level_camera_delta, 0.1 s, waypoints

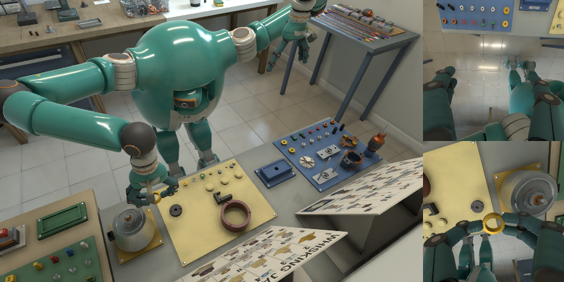R -148 599 352, -1 100 0, -95 -1 -30, 28, tips 0 -24 129, 12 21 131, -12 21 131. L 273 435 803, 0 100 0, -89 0 -46, 126, tips 0 75 145, 12 -74 147, -12 -74 147. Base. Camera 709, 1 72 69, 100 -1 0

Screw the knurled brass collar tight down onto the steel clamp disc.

R464482470501503500486t500504499i500496498m500496498 L499501499500500500500 B500500500
